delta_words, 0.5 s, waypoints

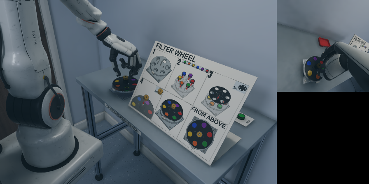R -61 444 891, 0 100 -1, 100 0 7, 37, tips 22 37 177, 33 95 178, 9 95 178, -14 57 94, -30 55 85. Base. Camera 1408, 0 53 85, 100 0 0

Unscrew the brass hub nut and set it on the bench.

R left 1 down 19 ccw 2 close 18t500510500i500491500m500490500r500500500l501500500 B500500500
